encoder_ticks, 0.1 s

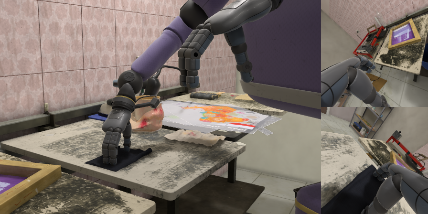R joints 14 58 -51 73 113 -25 -73, 368 -411 14, 2 2 -100, 73 68 2, 83, tips 13 -7 103, 26 91 107, 7 91 107. L joints 44 10 -75 119 8 -111 78, 349 -10 251, 0 0 -100, -100 0 0, 83, tips 17 11 104, 26 -92 107, 7 -92 107. Torso joints 483. Camera 640 399 299, -43 -89 -19, -90 43 0
2207,2710,1473,2884,3337,1759,1215,83,13,-7,103,26,91,107,7,91,107,2544,2158,1197,3407,2137,782,2933,83,17,11,104,26,-92,107,7,-92,107,483

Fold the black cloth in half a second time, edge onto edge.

2209,2741,1460,2932,3317,1768,1258,80,14,-5,103,26,92,107,7,92,107,2544,2158,1196,3409,2136,780,2933,83,17,11,104,26,-92,107,7,-92,107,483
